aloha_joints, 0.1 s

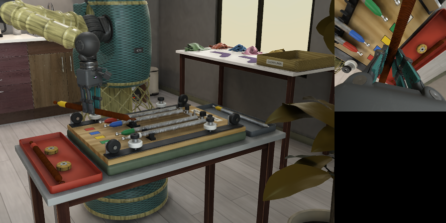R joints 130 68 38 98 -77 -76 5, 696 -552 180, -1 0 -100, 30 -95 0, 21. Torso joints 581. Base. Camera 1875 -1136 556, -75 60 -29, 62 78 -1
[2.276, 1.186, 0.670, 1.718, -1.351, -1.318, 0.080, 0.19, 0.581, 0.000, 0.000, 0.000]

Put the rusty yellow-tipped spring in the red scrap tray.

[2.307, 1.217, 0.639, 1.678, -1.358, -1.334, 0.180, 0.00, 0.581, 0.000, 0.000, 0.000]
